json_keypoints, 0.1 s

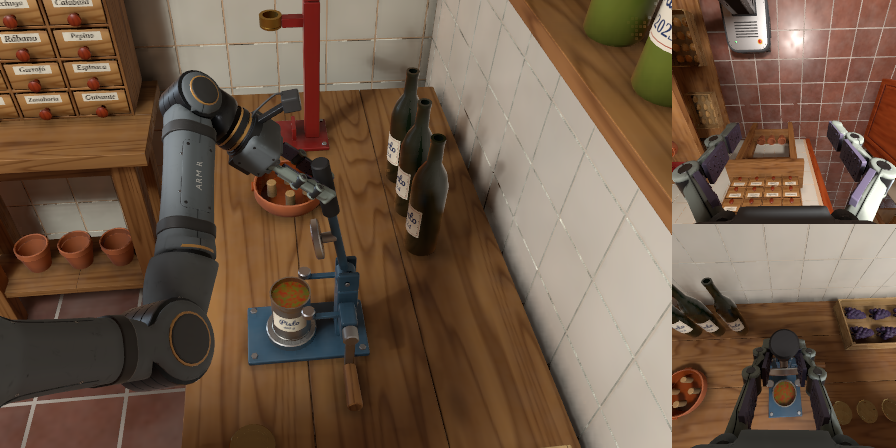R 500 -606 388, -3 -76 -65, -100 5 -2, 28. L 402 336 566, 0 0 -100, 0 100 0, 106. Camera -184 -536 995, 70 -10 -71, -11 -99 2
{"right": {"points": [503.7, -515.2, 466.9, 523.8, -607.1, 388.7, 476.1, -604.5, 388.0]}, "left": {"points": [402.3, 335.7, 685.5, 402.0, 399.0, 565.7, 402.0, 273.0, 565.4]}}

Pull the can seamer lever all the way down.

{"right": {"points": [501.6, -444.6, 434.2, 519.7, -542.2, 363.7, 478.7, -540.0, 362.2]}, "left": {"points": [402.4, 336.7, 685.2, 402.3, 399.7, 565.3, 402.2, 273.7, 565.2]}}
